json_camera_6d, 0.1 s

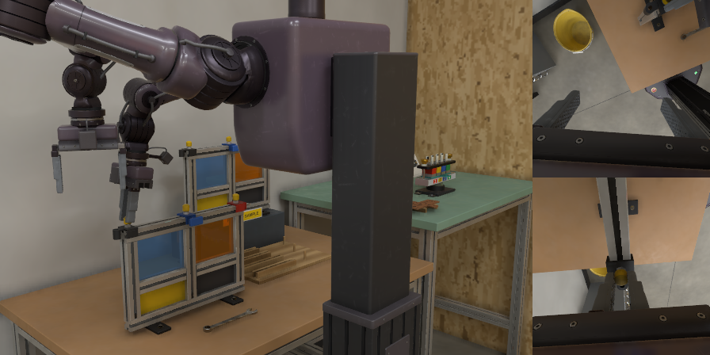R -323 91 1334, -12 99 6, 71 13 -69, 16. L -352 15 1154, 1 98 18, 97 -5 25, 110. Base. Camera 1344, -1 -98 -19
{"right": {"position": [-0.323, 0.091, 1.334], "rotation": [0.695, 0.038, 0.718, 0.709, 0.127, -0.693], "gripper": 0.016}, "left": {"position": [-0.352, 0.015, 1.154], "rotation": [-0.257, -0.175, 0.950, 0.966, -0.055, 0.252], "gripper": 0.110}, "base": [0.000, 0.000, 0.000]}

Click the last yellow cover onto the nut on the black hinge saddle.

{"right": {"position": [-0.322, 0.087, 1.333], "rotation": [0.696, 0.040, 0.717, 0.708, 0.125, -0.695], "gripper": 0.038}, "left": {"position": [-0.350, 0.015, 1.154], "rotation": [-0.257, -0.174, 0.950, 0.966, -0.055, 0.251], "gripper": 0.110}, "base": [0.000, 0.000, 0.000]}
